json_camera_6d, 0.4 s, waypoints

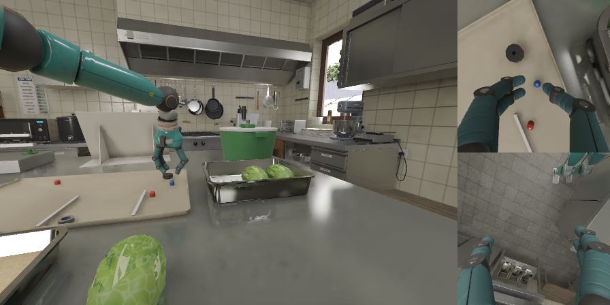R 519 -176 -253, 0 99 17, -71 -12 70, 126, tips 0 -75 146, 12 74 147, -12 74 147. L -197 56 637, -8 89 45, 97 17 -16, 27, tips 0 23 145, 12 -22 147, -12 -21 147. Base. Head 45 10. Camera 227, 0 -98 -17
{"right": {"position": [0.519, -0.176, -0.253], "rotation": [-0.707, 0.120, -0.697, -0.708, -0.121, 0.696], "gripper": 0.126, "thumb": [0.000, -0.075, 0.146], "index": [0.012, 0.074, 0.147], "middle": [-0.012, 0.074, 0.147]}, "left": {"position": [-0.197, 0.056, 0.637], "rotation": [0.219, -0.425, 0.879, 0.973, 0.169, -0.160], "gripper": 0.027, "thumb": [0.000, 0.023, 0.145], "index": [0.012, -0.022, 0.147], "middle": [-0.012, -0.021, 0.147]}, "base": [0.000, 0.000, 0.000], "head": [0.784, 0.175]}

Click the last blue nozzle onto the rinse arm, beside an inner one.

{"right": {"position": [0.519, -0.176, -0.253], "rotation": [-0.707, 0.120, -0.697, -0.708, -0.122, 0.696], "gripper": 0.126, "thumb": [0.000, -0.075, 0.146], "index": [0.012, 0.074, 0.147], "middle": [-0.012, 0.074, 0.147]}, "left": {"position": [-0.194, 0.059, 0.634], "rotation": [0.215, -0.210, 0.954, 0.975, 0.100, -0.198], "gripper": 0.027, "thumb": [0.000, 0.024, 0.146], "index": [0.012, -0.022, 0.147], "middle": [-0.012, -0.021, 0.147]}, "base": [0.000, 0.000, 0.000], "head": [0.784, 0.175]}
